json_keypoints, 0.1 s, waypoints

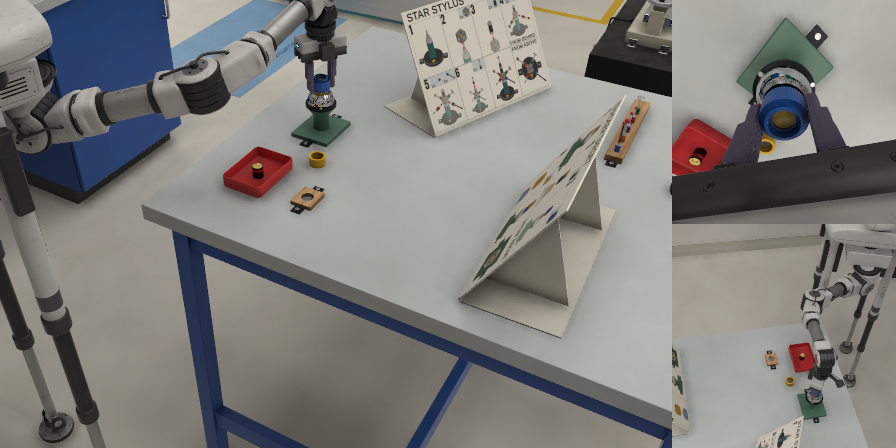R 837 -210 129, 0 0 -100, 95 -32 0, 42. Base. Camera -259 -1387 978, 55 56 -62, 72 -70 1
{"arm": {"points": [836.8, -210.5, 249.5, 808.2, -200.0, 129.4, 866.6, -219.9, 129.6]}, "base": [0.0, 0.0, 0.000]}

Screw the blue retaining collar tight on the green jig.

{"arm": {"points": [837.2, -209.9, 250.2, 824.0, -186.7, 130.3, 851.0, -231.1, 130.0]}, "base": [0.0, 0.1, 0.001]}
